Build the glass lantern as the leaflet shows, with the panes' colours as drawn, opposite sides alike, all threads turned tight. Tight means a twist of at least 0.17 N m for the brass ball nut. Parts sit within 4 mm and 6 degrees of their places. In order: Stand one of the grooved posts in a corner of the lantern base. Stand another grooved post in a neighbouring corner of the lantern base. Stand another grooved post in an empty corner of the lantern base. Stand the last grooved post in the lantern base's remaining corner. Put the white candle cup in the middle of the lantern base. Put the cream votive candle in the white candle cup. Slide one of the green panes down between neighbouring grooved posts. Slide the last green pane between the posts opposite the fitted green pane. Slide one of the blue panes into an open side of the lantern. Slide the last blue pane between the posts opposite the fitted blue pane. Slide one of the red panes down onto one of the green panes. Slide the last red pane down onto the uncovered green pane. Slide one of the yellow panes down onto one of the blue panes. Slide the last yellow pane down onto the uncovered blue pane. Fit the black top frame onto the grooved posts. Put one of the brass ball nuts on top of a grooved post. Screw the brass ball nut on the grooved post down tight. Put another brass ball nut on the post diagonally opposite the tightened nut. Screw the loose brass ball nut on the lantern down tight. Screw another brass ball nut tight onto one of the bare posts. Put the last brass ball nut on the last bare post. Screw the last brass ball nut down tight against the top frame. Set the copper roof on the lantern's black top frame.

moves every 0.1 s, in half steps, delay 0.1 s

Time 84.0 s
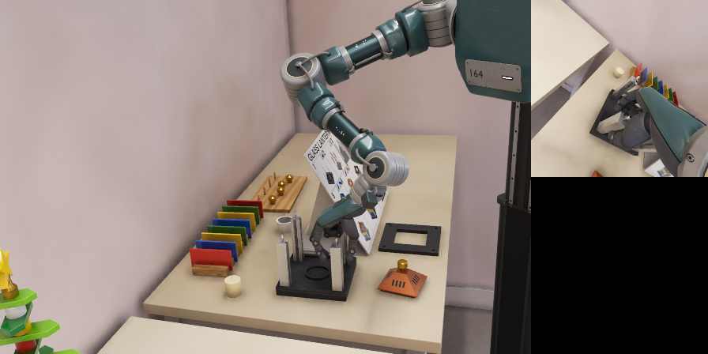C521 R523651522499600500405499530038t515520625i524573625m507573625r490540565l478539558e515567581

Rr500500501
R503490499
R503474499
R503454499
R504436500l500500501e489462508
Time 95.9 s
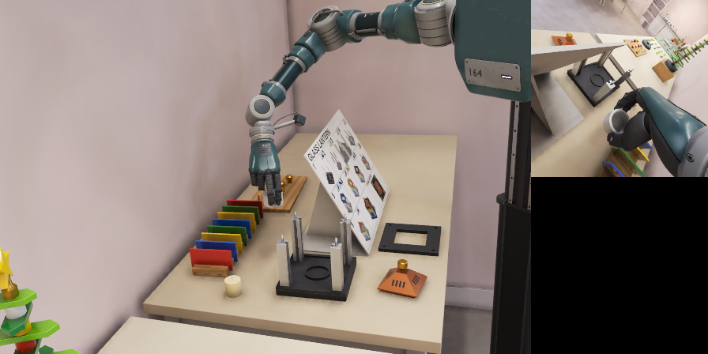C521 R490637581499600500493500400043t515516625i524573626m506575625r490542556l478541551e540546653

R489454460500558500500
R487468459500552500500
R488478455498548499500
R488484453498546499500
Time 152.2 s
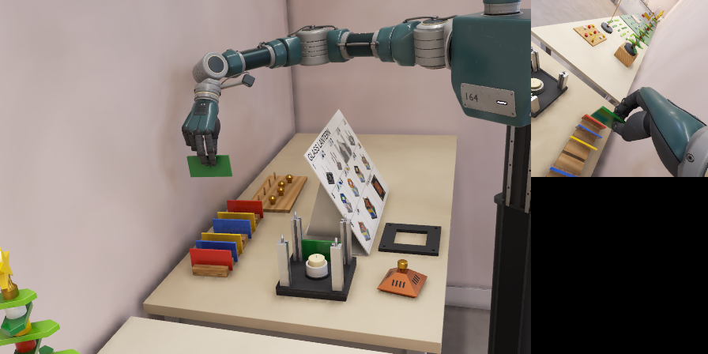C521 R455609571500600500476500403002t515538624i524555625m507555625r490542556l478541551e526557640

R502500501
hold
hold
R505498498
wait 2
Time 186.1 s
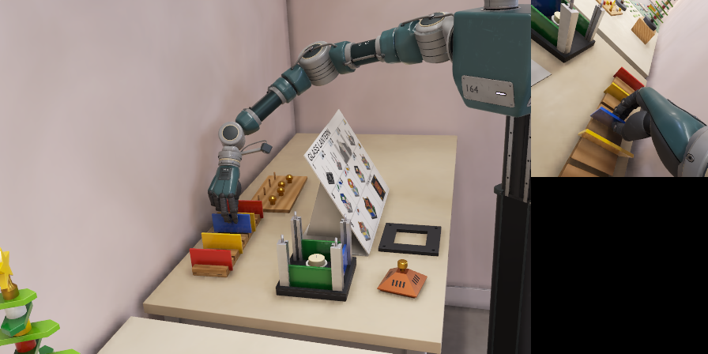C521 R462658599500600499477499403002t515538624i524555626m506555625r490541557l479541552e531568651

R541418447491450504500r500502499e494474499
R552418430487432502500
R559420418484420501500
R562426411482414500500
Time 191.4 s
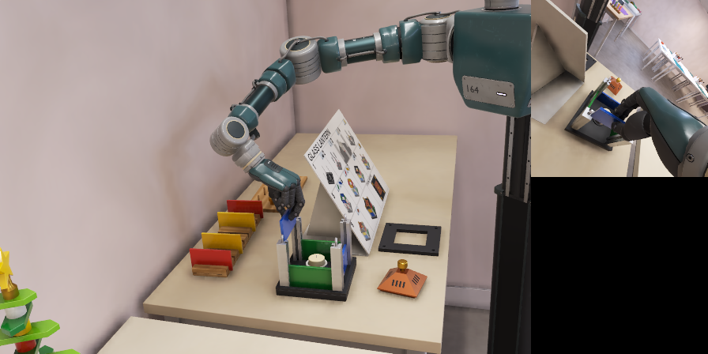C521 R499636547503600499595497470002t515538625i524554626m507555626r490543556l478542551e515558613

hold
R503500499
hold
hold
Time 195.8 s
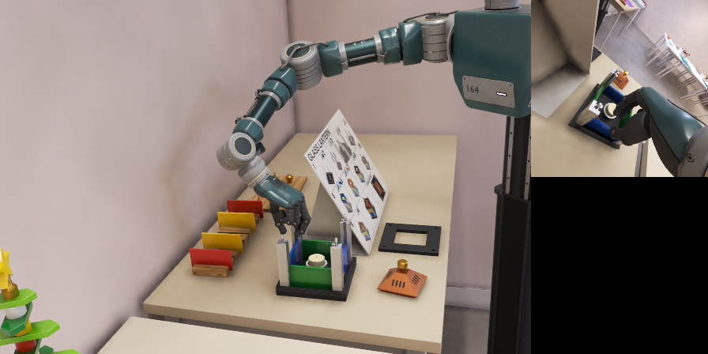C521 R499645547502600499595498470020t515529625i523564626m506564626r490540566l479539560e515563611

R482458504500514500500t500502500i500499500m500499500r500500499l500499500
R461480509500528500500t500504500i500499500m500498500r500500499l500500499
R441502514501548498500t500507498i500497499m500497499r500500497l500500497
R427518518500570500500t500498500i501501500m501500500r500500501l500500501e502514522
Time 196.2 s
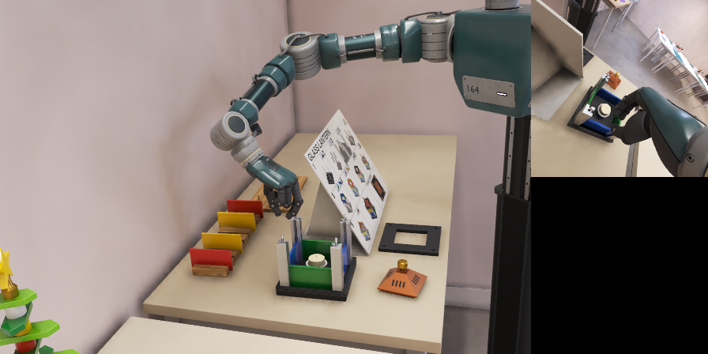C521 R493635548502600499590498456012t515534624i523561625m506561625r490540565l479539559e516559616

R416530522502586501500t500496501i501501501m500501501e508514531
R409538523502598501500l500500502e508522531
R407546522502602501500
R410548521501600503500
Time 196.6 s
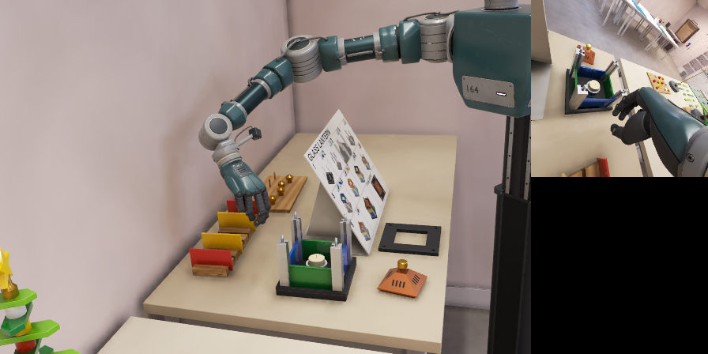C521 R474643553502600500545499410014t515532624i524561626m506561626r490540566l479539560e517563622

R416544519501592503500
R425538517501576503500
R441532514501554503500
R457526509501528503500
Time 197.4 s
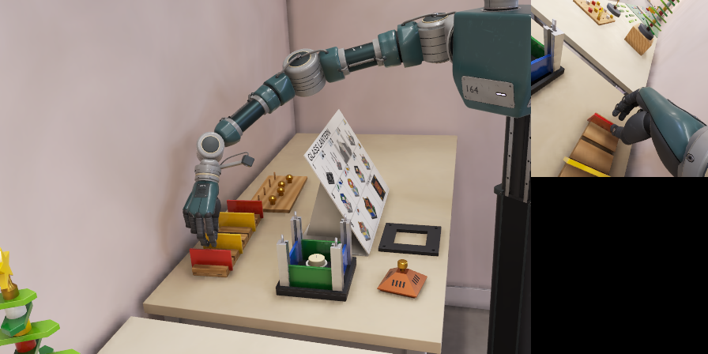C521 R451655559501600499476500403014t515532624i524561626m506561626r490540566l479539560e518570619

hold
hold
R503518499502500501500
R503538499
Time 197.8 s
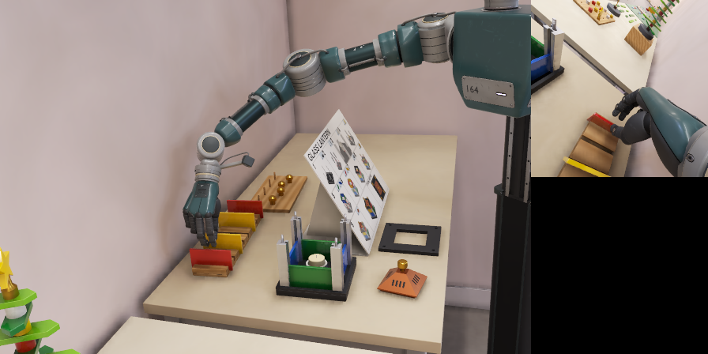C521 R451656559500600500476500403014t515532624i524561626m506561626r490540566l479539560e518571619

R503544499502500501500e508550475
R502536501e509544478
R504520502
hold
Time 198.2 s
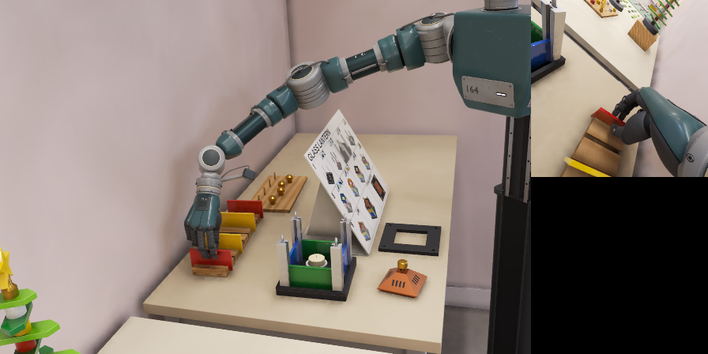C521 R451664559500600501476501403014t515532624i524561626m506561626r490540566l479539560e519578616

R504498500
hold
Rt500503500i500496500m500497500
Rt500505500i500494500m500494500
Rt500505500i499494500
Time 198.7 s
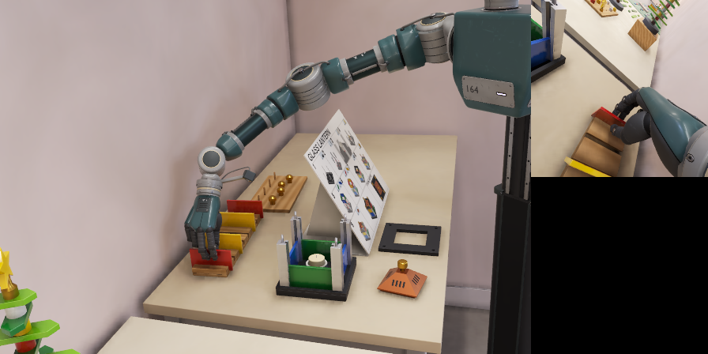C521 R451664559500600500476500403013t515533624i524560626m506561626r490540566l479539560e519579615

Rt500504500i499493499m500494499
Rt500504500i500494499m500494499
Rt500503499i500498499m500499499
Rt501508497i499497499m500499499r500500498l500500498
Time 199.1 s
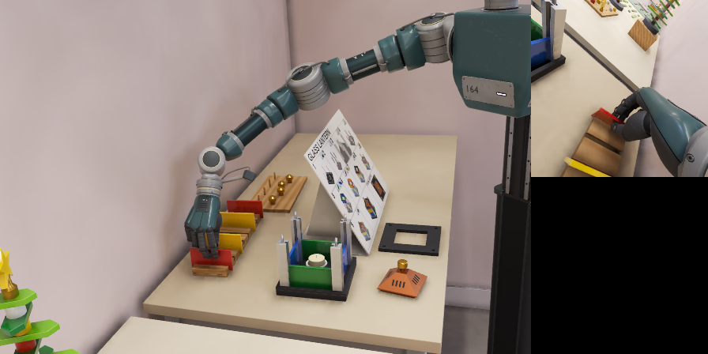C521 R451664559500600500476500403003t515536625i524554626m506554626r490540566l479539560e519578615

Rt501512496i498496498m500497498r500500497l501500497
Rt501510497r500500497
Rt501510497i499493498m500495498r500500497l501501497
Rr500500497
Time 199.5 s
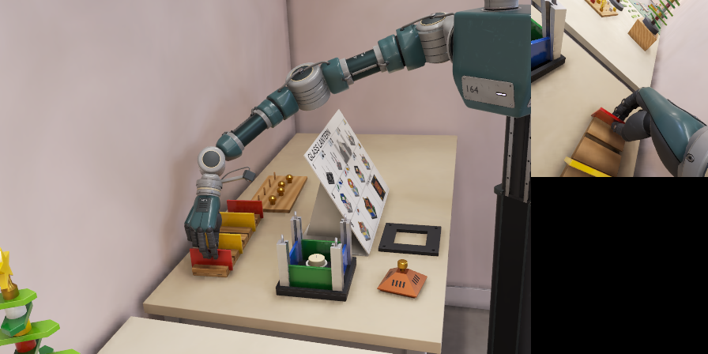C521 R451664559500600501476501403002t515538624i524555626m506555625r490540563l479539557e519579615

Rr500500497l500500498
Rr500500497l500500498
hold
Rr500501497l500501498
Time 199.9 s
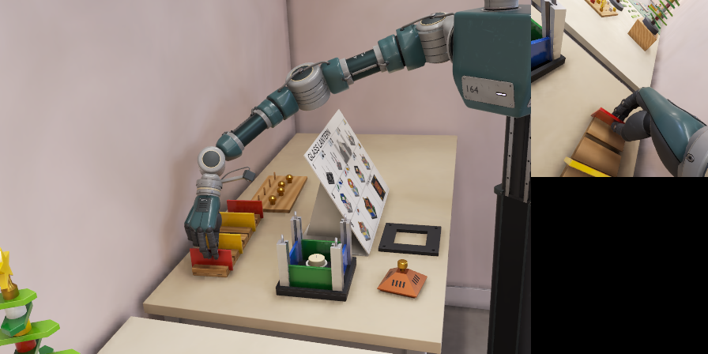C521 R451664559500600500476500403002t516537624i525554626m507554625r490540559l479540554e519579615

hold
R506496501
Rr499501499l500501499
hold
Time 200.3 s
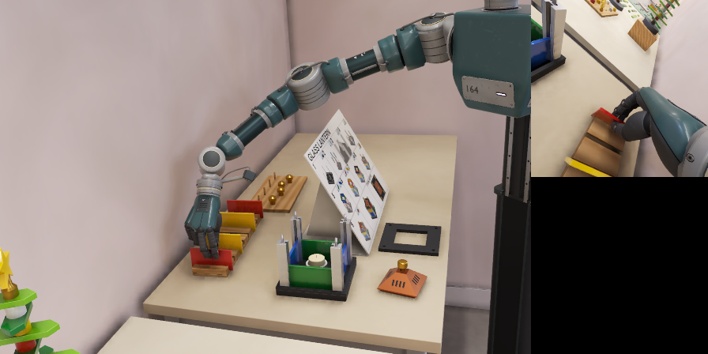C521 R451664559500600500476500403002t516537624i525554626m507554625r490541557l478541552e519578616

hold
R505482498r500502499l500500499
R505466498
R504448500
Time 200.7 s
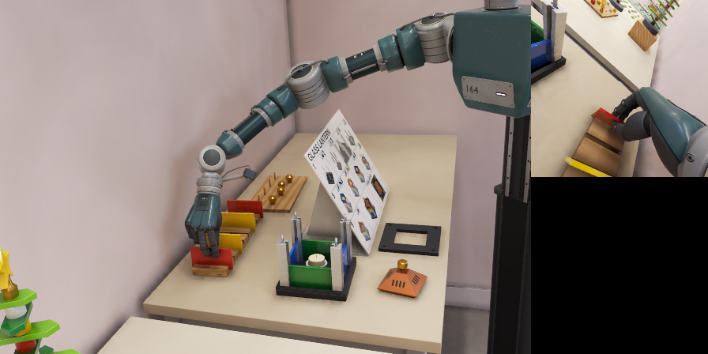C521 R451661559500600500476500403002t516537624i525554626m507554625r490543556l478542551e519576618

R504442500
R504448497
R504462497
R504478500500498500500
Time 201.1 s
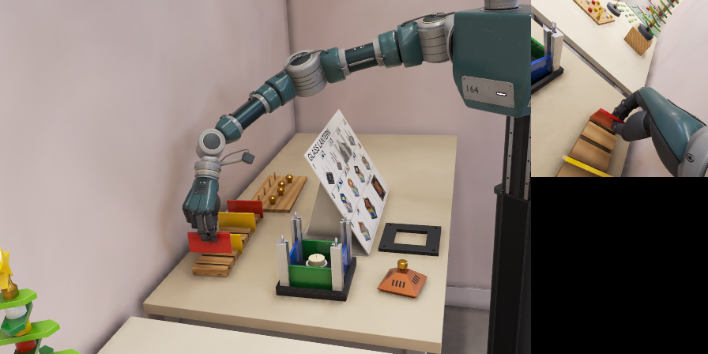C521 R451651559500600501476500403002t516537624i525554626m507555626r490543556l478541551e518570622

hold
hold
R504498497
hold
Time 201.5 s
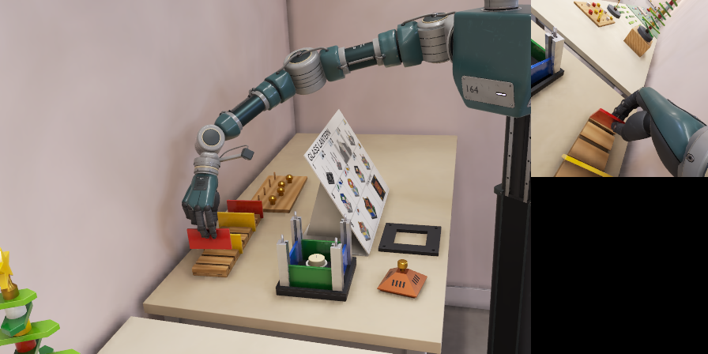C521 R451650559500600500477500403002t516537624i525554626m507555626r490543556l478541551e518570623

B501505500
B502512500
B504522500
B505531500
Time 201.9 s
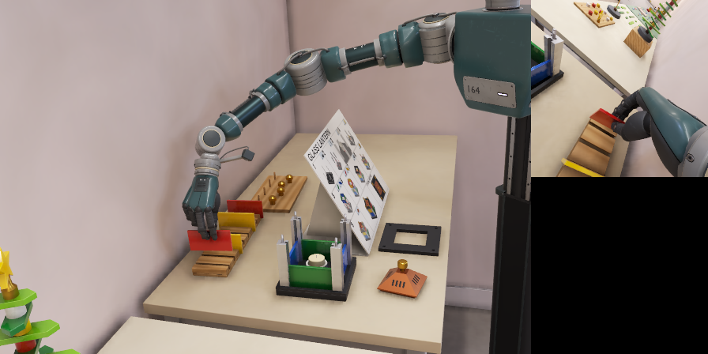C521 R453651555500600500477500403002t516537624i525554626m507555626r490543556l478541551e520570618

B507539500
B508546500
B510552500
B510558500
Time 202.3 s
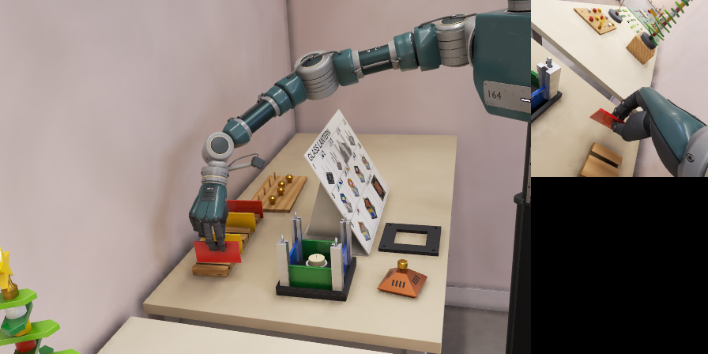C521 R460650536500600500477500403002t516537624i525554626m507555626r490543556l478541551e527570600

Rt502511497 B511562500
B512566500
B512569500
B512570500
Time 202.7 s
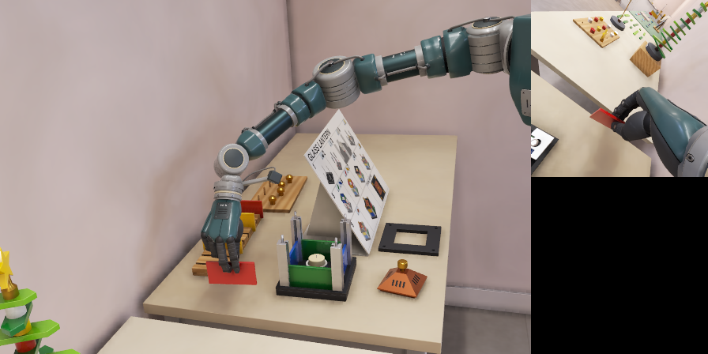C521 R470650510500600500477500403002t516537625i525554626m507555626r490543556l478541551e537570574

B512570500
B513568500
B512566500
B511563500
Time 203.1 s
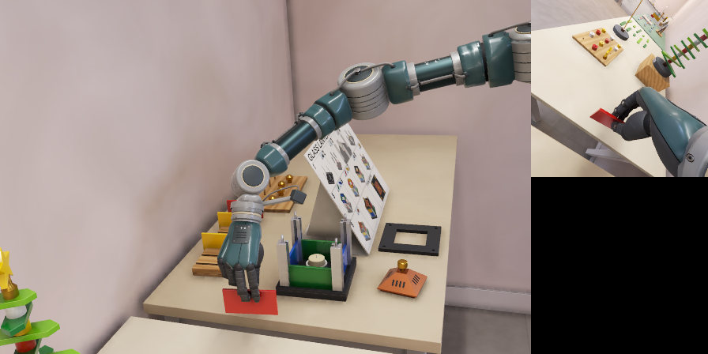C521 R480650485500600500477500403002t516537625i525554626m507555626r490543556l478541551e545570552

B510559500
B510553500
B509547500
B507540500
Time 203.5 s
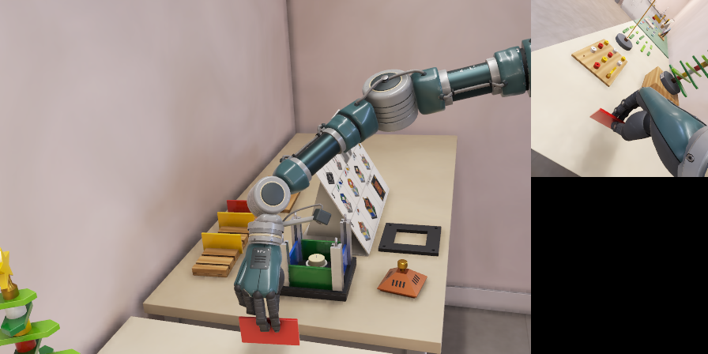C521 R489650462500600500477500403002t516538625i525554626m507555626r490543556l478541551e555570528

B505532500
B504523500
B503514500
hold
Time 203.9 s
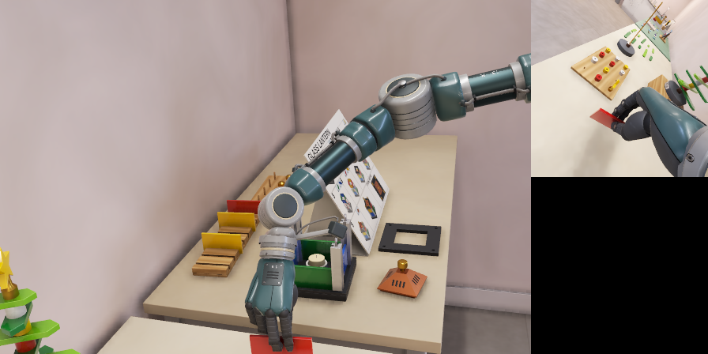C521 R493650450500600501477500403002t516538625i525554626m507555626r490543556l478541551e560570515

hold
hold
hold
hold
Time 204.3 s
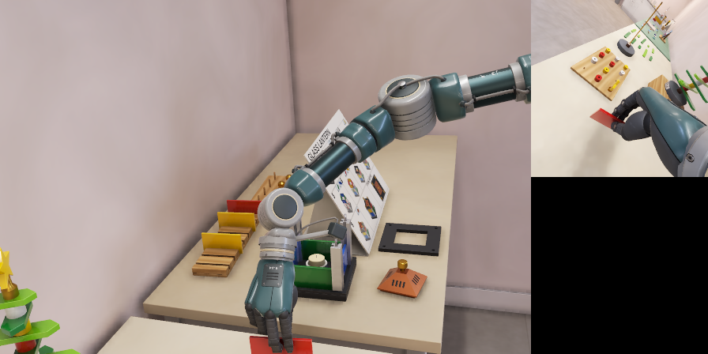C521 R493651450500600500477500403002t516538625i525554626m507555626r490543556l478541551e560570514

hold
hold
hold
hold
R509490518500504500500
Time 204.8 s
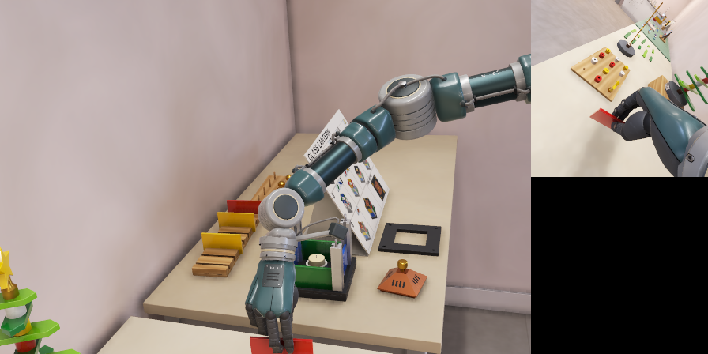C521 R493650450500600500477500403002t516538625i525554626m507555626r490543556l478541551e560570513

R512482538499510502500
R516472565498528504500t503511496
R519468580496546503500
R519468575495552502500
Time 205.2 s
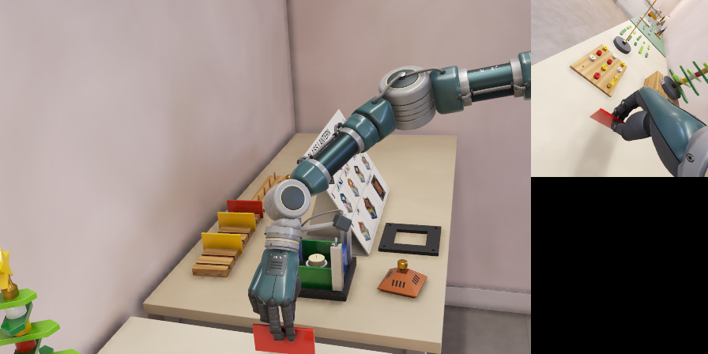C521 R495647460498600500463499407002t516538624i525554626m507555626r490543556l478541551e565563529

R519474559496552503500e524446558
R516480547496550503500
R514482539496544503500
R515484537498538504500e516474526
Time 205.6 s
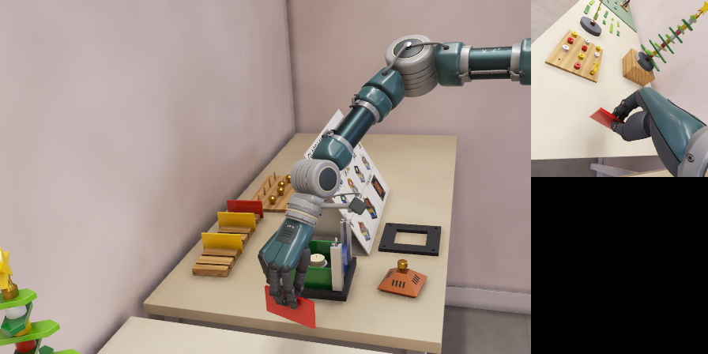C521 R498642473495600498432495427002t516538624i525554626m507555626r490543556l478541551e569552540

R514484534498536504500e521498533
R514486534499536502500e525514538
R511486535499536502500
R513480545500546504500
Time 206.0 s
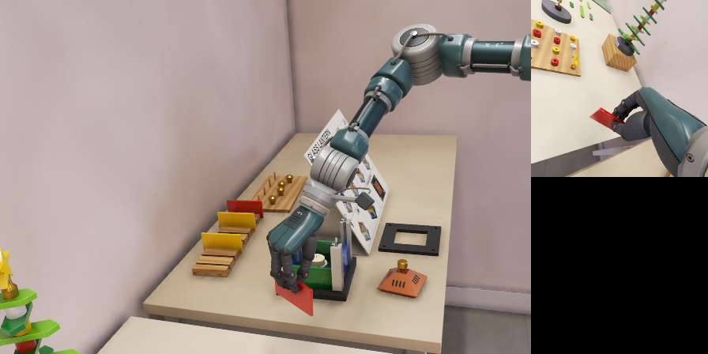C521 R500639481493600498415493447002t516538624i525554626m507555626r490543556l478541551e575553548

R518474561499566506500
R518468577500580509500
R521464590502592510500
R522462595503600511500
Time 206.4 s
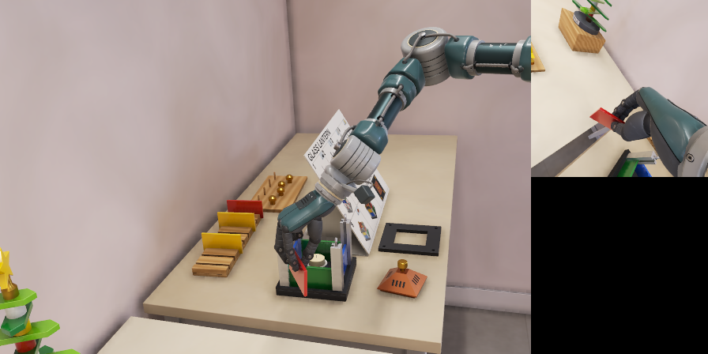C521 R502635492488599501402488486002t516538624i525554626m507555626r490543556l478541551e581554554

R522462597506604510500
R521462599508606506500
R520462601510606503500
R521464601511606501500e472494472
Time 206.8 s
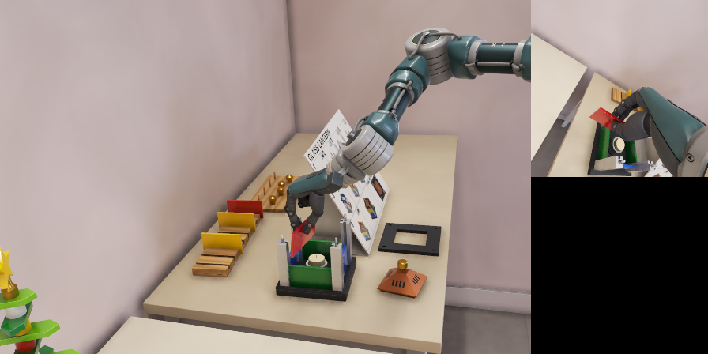C521 R507625517487598516426480564002t516538624i525554626m507555626r490543556l478541551e581555554

R521468601512604499500e469492468
R521472599512600499500e470496466
R519484593511588497500e475502469
R517498584509572496500
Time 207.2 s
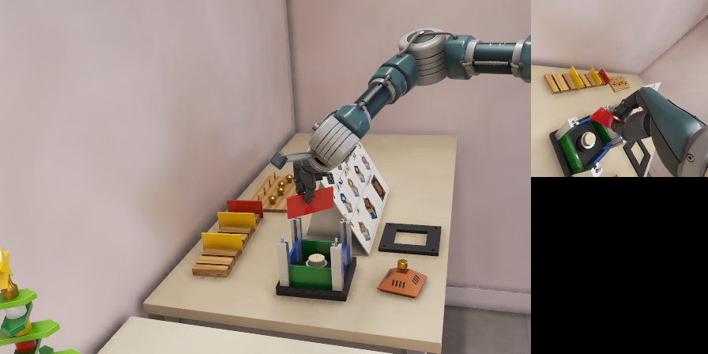C521 R511619539502596528487473595002t516538624i525554626m507555626r490543556l478541551e576554548

R514518568506554497500
R513534552504538497500
R508540531503522499500
R506536514502512501500
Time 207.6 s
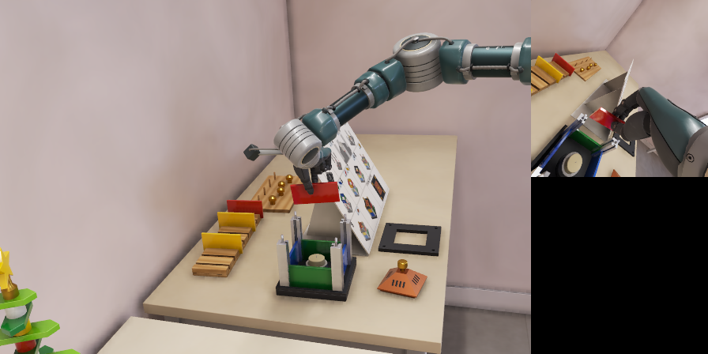C521 R513623552514595529519469593002t516538624i525554626m507555626r490543556l478541551e573556546

R504520502500504500500
R505506498
R504498500
hold
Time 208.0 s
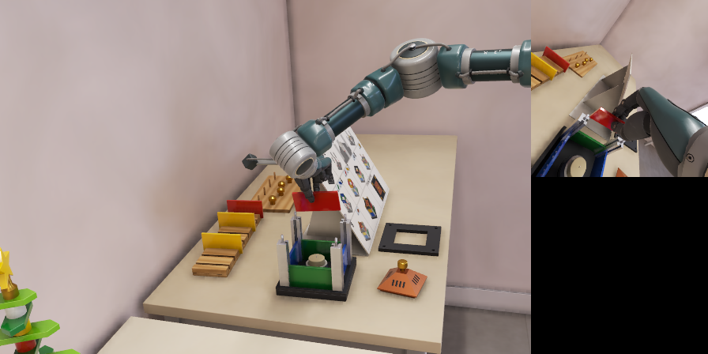C521 R514628553516595528524469592002t516538624i525554626m507555626r490543556l478541551e572558544

hold
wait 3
R504498497
R501498498
hold
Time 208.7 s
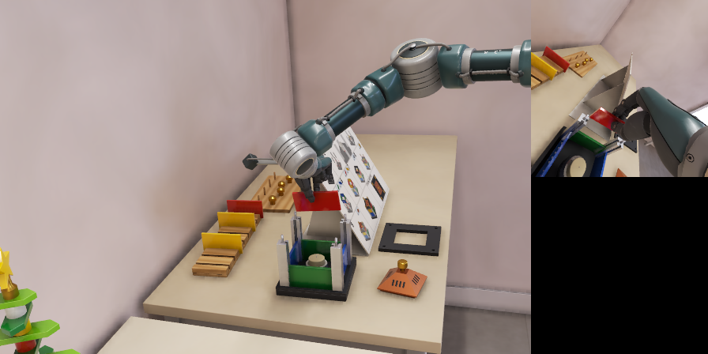C521 R514628553516595528524469592002t516538624i525554626m507555626r490543556l478541551e572558544

R503498499t501510497i498494497
hold
hold
R510506498507502499500
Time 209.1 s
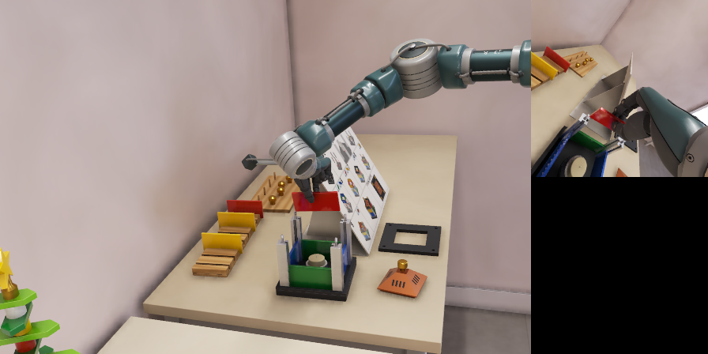C521 R513628553516595528524469592002t516538624i524554626m507555626r490543556l478541551e572558543

R514516498512504499500
R512520499510502498500
R507518499
R504514500
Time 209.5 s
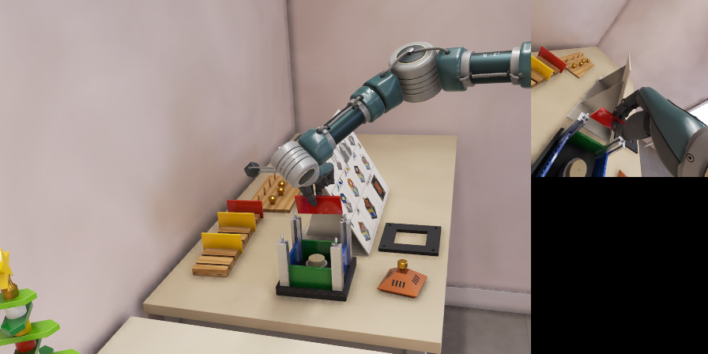C521 R515632554517593534525463589002t516538624i524554625m507555626r490543556l478541551e571560541

R504508497
R505504496
R503502495500498500500
R501500494502496501500
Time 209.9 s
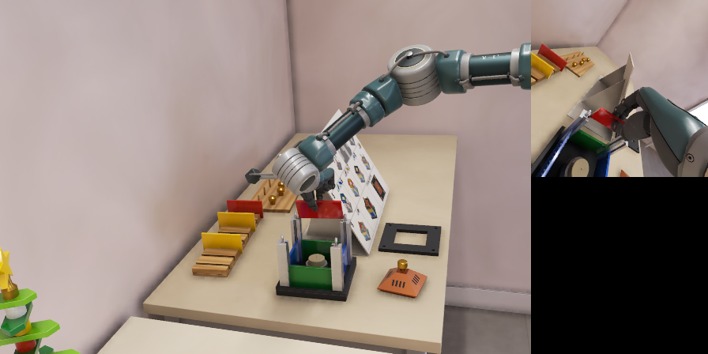C521 R515634553517593534525463589002t516538624i524554625m507555626r490543556l478541551e570561541

R501500494501494503500
R501502498
R503502504500498504500
R503500504502500505500
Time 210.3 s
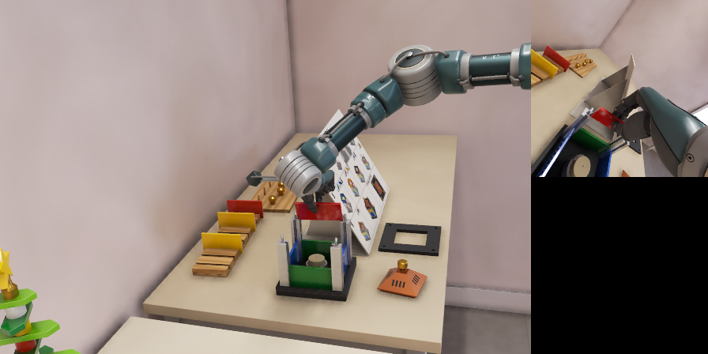C521 R515635553515593535523463590002t516538624i524554626m507554626r490543556l478541551e571561541

R506500501502500505500
R505500498499504506500
R504498500496506507500
R504498505490508506500
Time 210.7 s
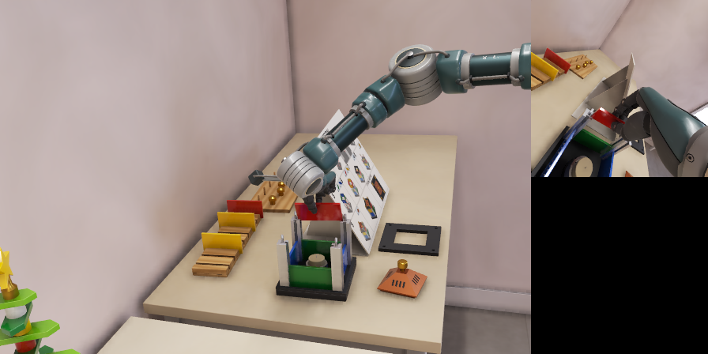C521 R515635553511593534526464590002t516538624i524554625m507554625r490543556l478541551e571561542

R506498505486508506500
R508498511477504509500
R510496514472498510500
R512498515471496512500
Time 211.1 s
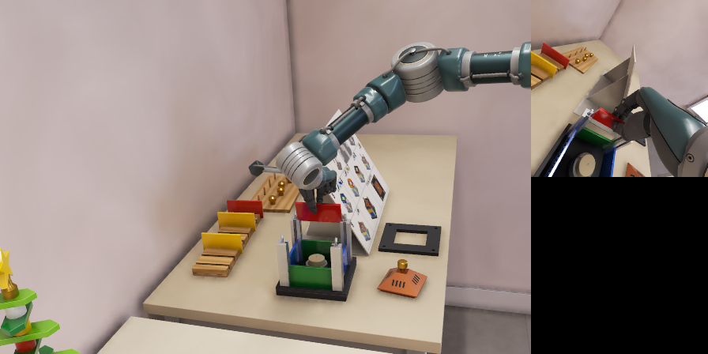C521 R515635555507597522531477592002t516538624i524554625m507555626r490543556l478541551e576559549

R510500514474498511500
R507500508484498505500
R504502502
R503500499500500500500
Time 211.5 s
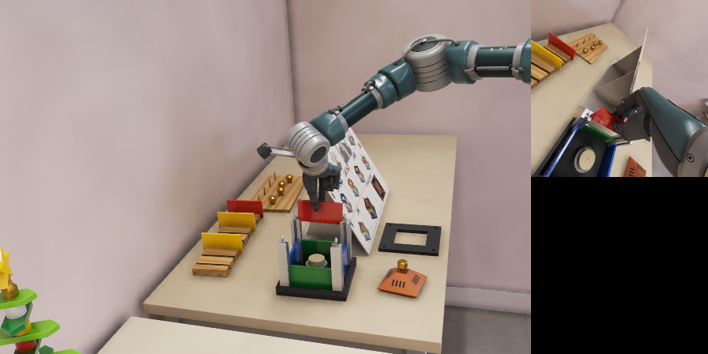C521 R516636557502600507530493595002t516538624i524554625m507555626r490543556l478541551e581558554

hold
hold
R504498500
hold
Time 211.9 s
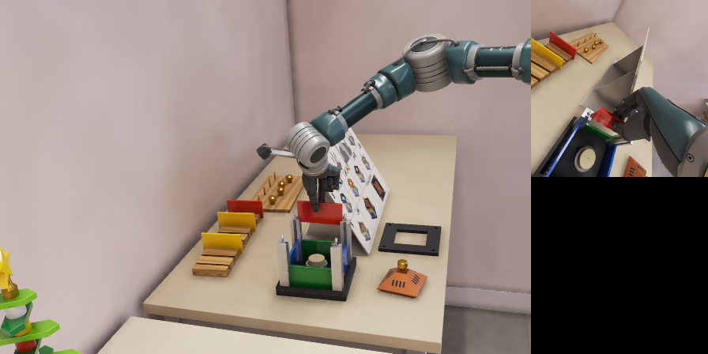C521 R516636557502600507530493595002t516538624i524554625m507555626r490543556l478541551e581558554

hold
hold
R504510500t502511496i499495498
R504522500
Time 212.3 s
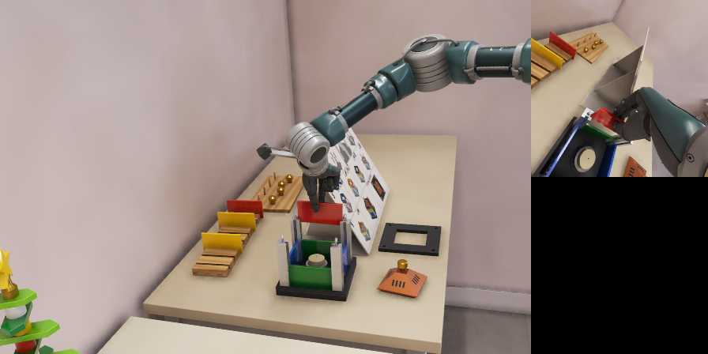C521 R516636557502600507530493595002t516538624i524554625m507555626r490543556l478541551e581558554

R503534499
R503540499e486510484
R504536500e486504484
R504524502e490508488
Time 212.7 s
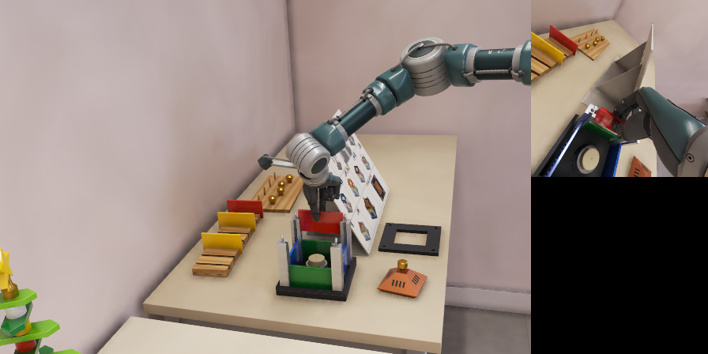C521 R516645557502600507530493595002t516538624i525554625m507555626r490543556l478541551e579560551

R504516500e492506489
R504514500e493508492
hold
hold
